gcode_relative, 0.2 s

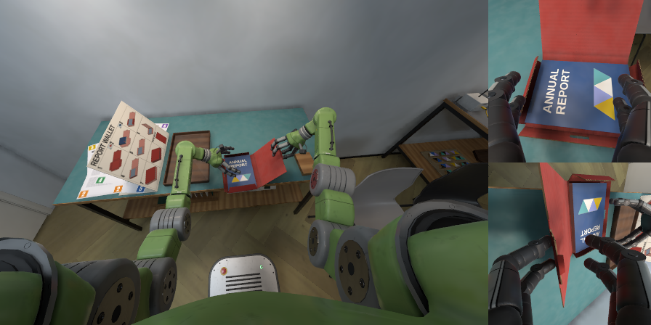R 590 -217 146, -2 61 -79, -1 79 62, 41, tips 18 -28 147, 18 28 147, -18 28 147, -18 -28 147. L 599 7 89, 17 -75 -64, -98 -16 -7, 126, tips 18 72 146, 18 -72 146, -18 -72 146, -18 73 146. Base. Head -5 55. Camera 106 -7 782, 57 -5 -82, -9 -100 0

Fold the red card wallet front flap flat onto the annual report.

T1 G91 G1 X0.0 Y0.0 Z0.0 A0.0 B0.0 C0.0 S39.8
T2 G91 G1 X-28.7 Y1.9 Z-3.1 A-1.3 B-1.6 C-4.2 S126.1
T2 M100 (thumb) 0.0 11.9 -6.4
T2 M100 (index) 0.0 -10.4 -6.6
T2 M100 (middle) 0.0 -10.5 -6.6
T2 M100 (ring) 0.0 10.8 -7.0
